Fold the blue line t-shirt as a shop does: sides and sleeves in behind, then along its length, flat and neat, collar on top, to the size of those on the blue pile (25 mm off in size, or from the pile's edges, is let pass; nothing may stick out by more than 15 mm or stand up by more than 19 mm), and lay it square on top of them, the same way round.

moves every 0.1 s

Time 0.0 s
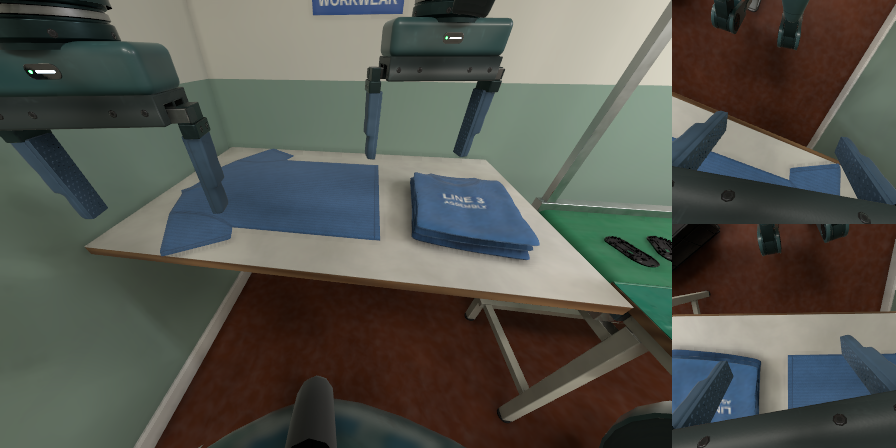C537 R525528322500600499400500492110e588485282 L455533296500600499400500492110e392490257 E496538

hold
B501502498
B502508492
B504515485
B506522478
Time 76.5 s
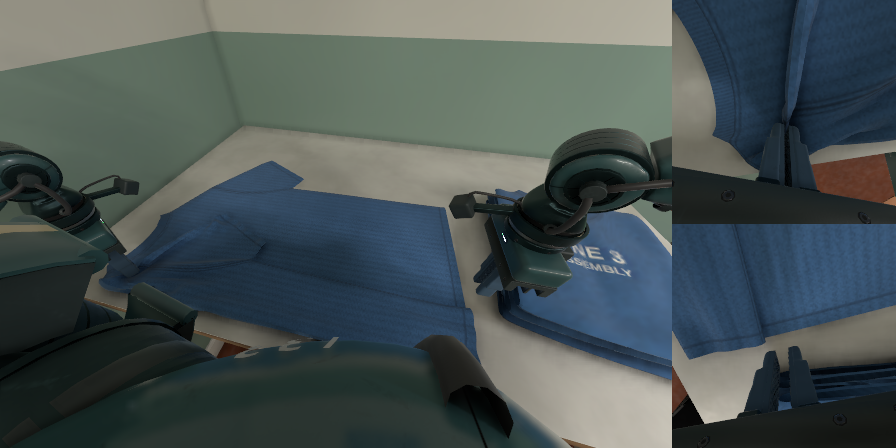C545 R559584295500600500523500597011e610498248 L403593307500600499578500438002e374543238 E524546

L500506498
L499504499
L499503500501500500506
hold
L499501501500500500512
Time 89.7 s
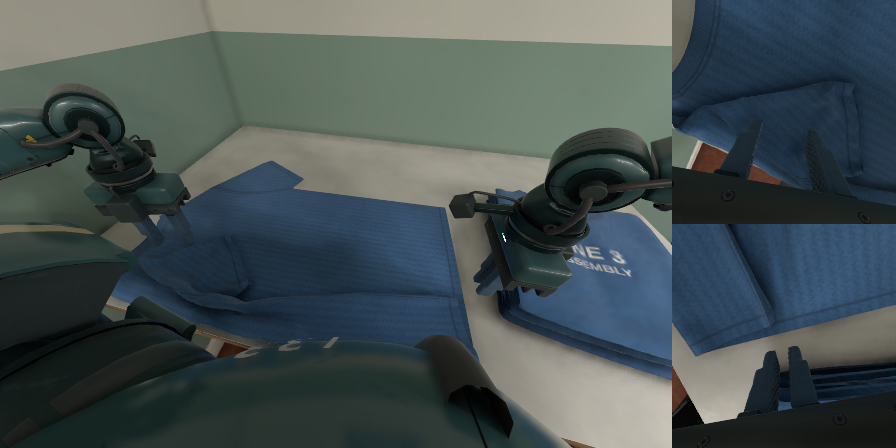C545 R559584295500600500523500597011e610498248 L427581315499600495600502508044e372535266 E524546

L524500501500488500500
L523502500500487500495
L522504499500486499500
L522505499500486499497
L522507500500486499500
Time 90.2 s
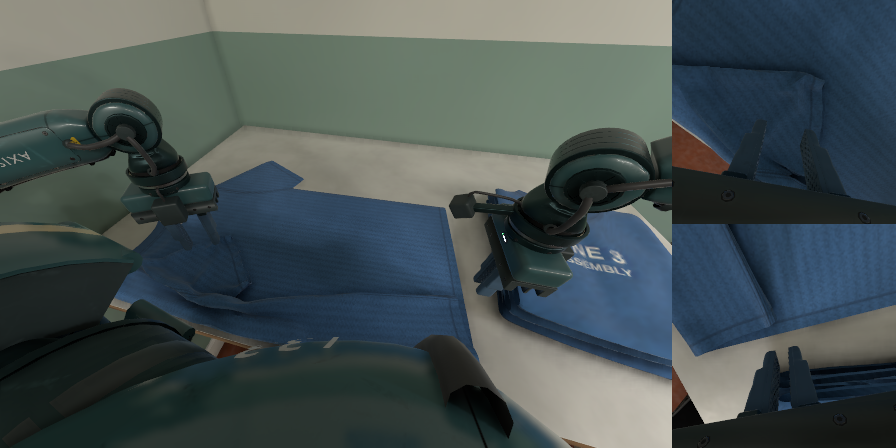C545 R559584295500600500523500597011e610498248 L439583315501600495595501532036e375535278 E524546

L521508500500486500497
L520510500499486500500
L518510500499488499500
L511507500500492499500
hold
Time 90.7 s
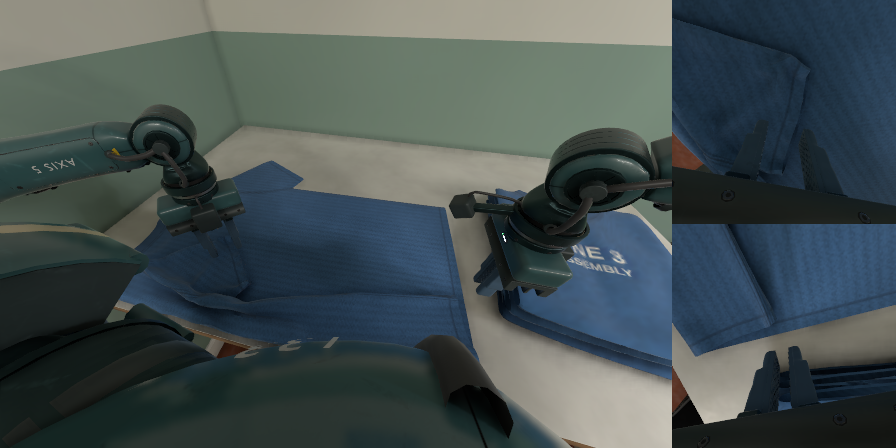C545 R559584295500600500523500597011e610498248 L447587315502600494586501551033e378536287 E524546

hold
L500500500
L501501499
L504507496499500501500
L507514493
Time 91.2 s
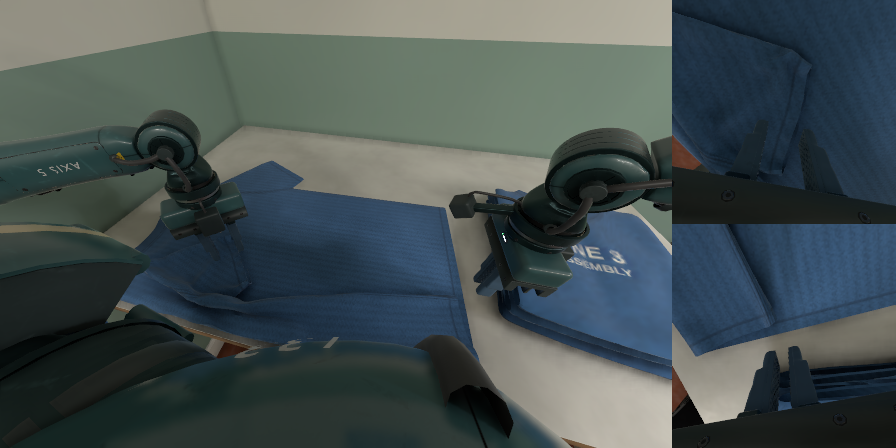C545 R559584295500600500523500597011e610498248 L448589314501600493586502551033e378537288 E524546

L507516493498499501500
L505513494498499501500
L502510497499499501500
L501507499
L500505500
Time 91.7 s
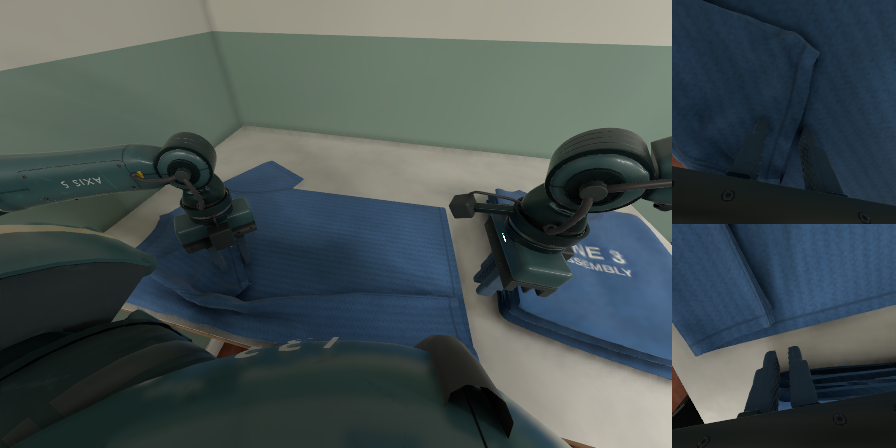C545 R559584295500600500523500597011e610498248 L450595312500600491585504552033e380538291 E524546

L500504500
hold
hold
L500500500500500500496
hold
hold
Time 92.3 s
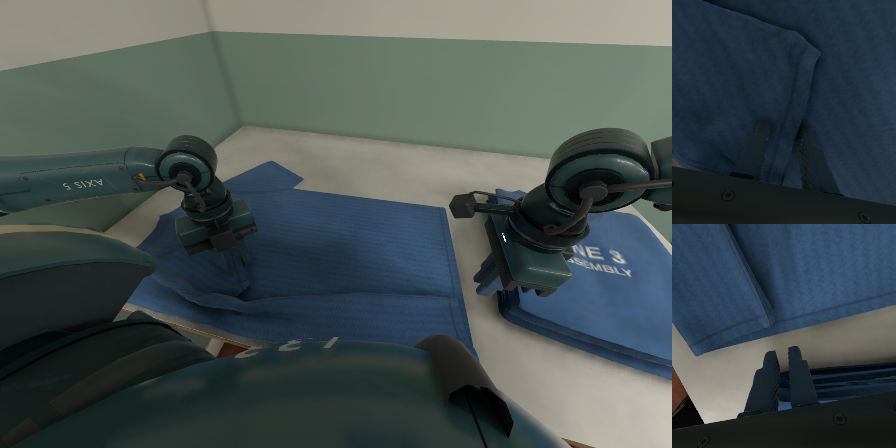C545 R559584295500600500523500597011e610498248 L450596312500600491585504552029e380538291 E524546

hold
L499500500500500500497
L499500500500500500497
hold
hold
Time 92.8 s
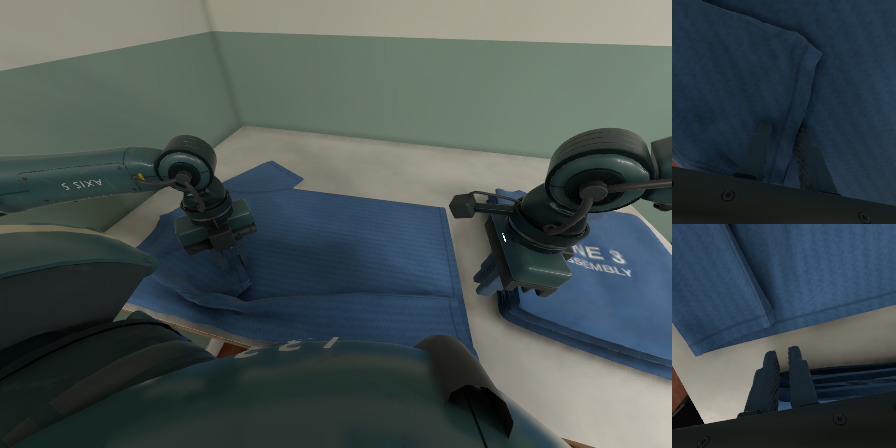C545 R559584295500600500523500597011e610498248 L450595312500600491585504552026e379538290 E524546

L500500500500500500496
hold
L499500500
hold
L500500499500500500496
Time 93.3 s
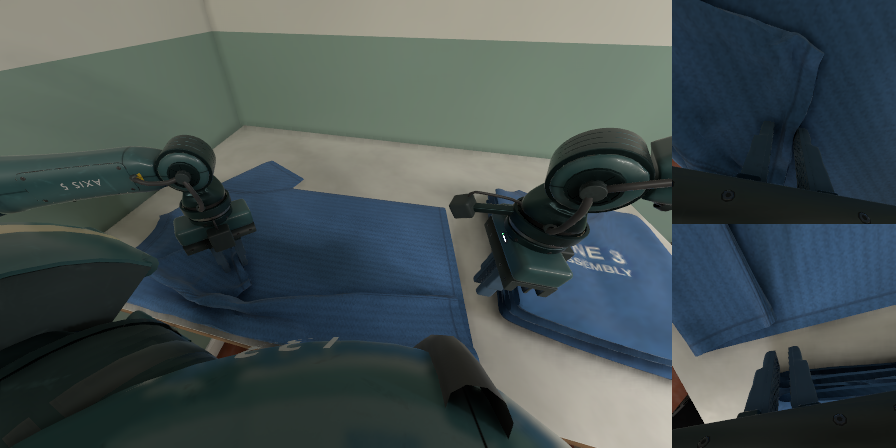C545 R559584295500600500523500597011e610498248 L450595312500600491585504552018e379537290 E524546

L500500499
L499500499500500500497
hold
L498500499500500500496
hold
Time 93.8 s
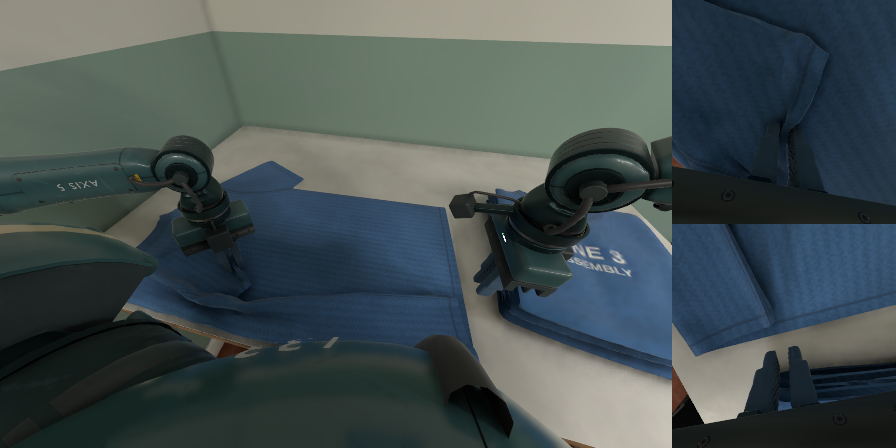C545 R559584295500600500523500597011e610498248 L449595311500600491585504552011e379537289 E524546

L498500499
hold
hold
hold
L500501500500500500495
L500501500500500500495
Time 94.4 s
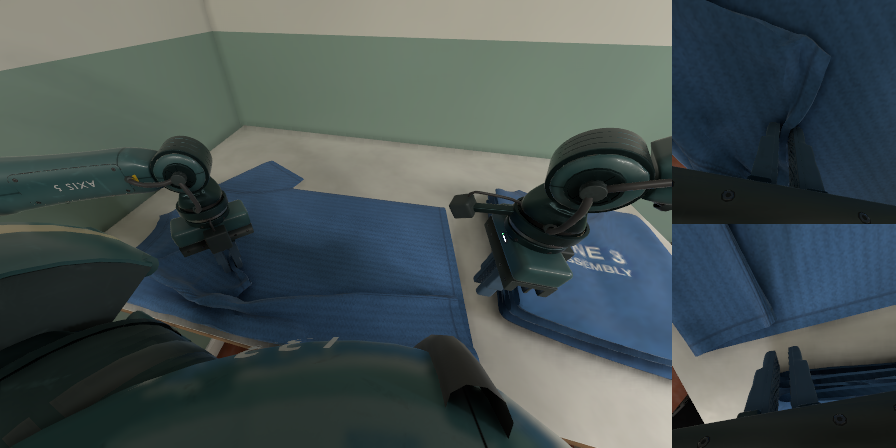C545 R559584295500600500523500597011e610498248 L449595311500600491585504552008e379537289 E524546

hold
hold
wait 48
L500497503500499501500
L500495505500498501500
L500495506500498501500
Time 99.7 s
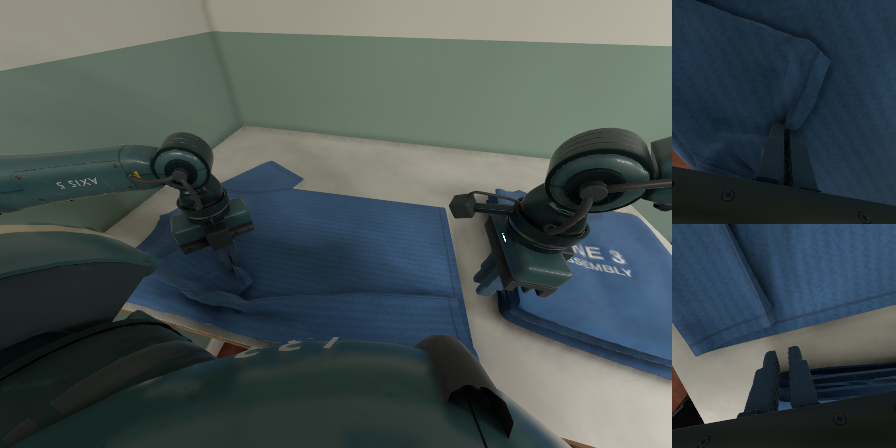C545 R559584295500600500523500597011e610498248 L449594312499600491584505553003e379537290 E524546

L499496506500498501500
L499498506500497501500
L499499506500497501500
L499500507500497501500
L499500507501497500500
